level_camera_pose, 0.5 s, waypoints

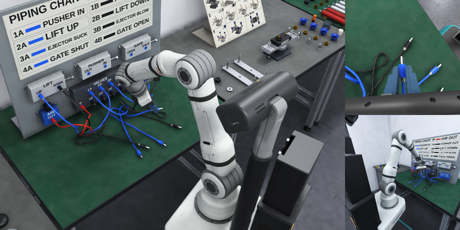R -26 1107 1187, 47 87 14, 29 0 -96, 12. Base. Camera 1222, 3 69 72, 100 -4 0
R494777547547587514529500404012 B500500500

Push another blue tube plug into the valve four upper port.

R485771557529587540581500441000
